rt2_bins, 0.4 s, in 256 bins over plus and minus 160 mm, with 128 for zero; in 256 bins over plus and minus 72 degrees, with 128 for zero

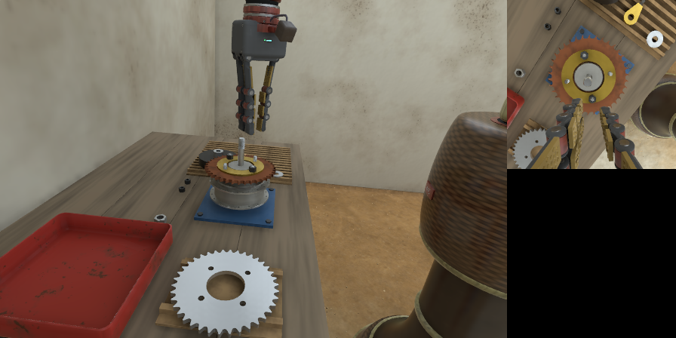R 614 197 211, 0 0 -100, -67 -74 0, 22. Camera 465 744 356, 23 -89 -40, -96 -28 6

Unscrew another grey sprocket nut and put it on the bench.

0 127 129 79 128 128 119 212
